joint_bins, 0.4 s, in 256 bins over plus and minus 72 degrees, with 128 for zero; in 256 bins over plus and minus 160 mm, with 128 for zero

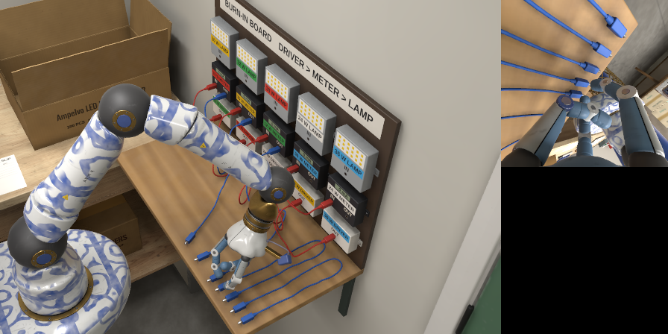R joints 4 34 -25 98 1 75 150, 387 -189 34, -46 -1 -89, -89 -1 46, 29, tips 0 28 102, 17 9 147, -16 10 147. Torso joints 527. Base. Camera 25 -831 1053, 40 61 -68, 85 -53 2

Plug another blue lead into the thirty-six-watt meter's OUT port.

128 132 129 127 130 125 129 51 128 128 128 128 128 128 128 128 128 128 128 128 128
